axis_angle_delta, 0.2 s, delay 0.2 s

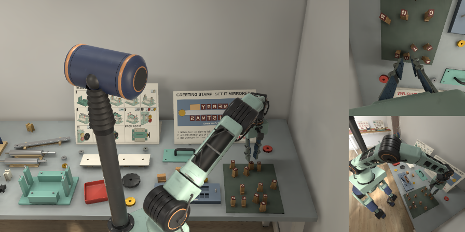R 581 278 887, -1 0 -100, -99 15 1, 26. Base. Camera -286 -713 2015, 37 73 -58, 88 -47 -4

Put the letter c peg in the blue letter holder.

position: 0.1 0.1 -0.3; rotation: 0.11 -0.94 0.31 0.6
base: 0.0 0.0 0.0
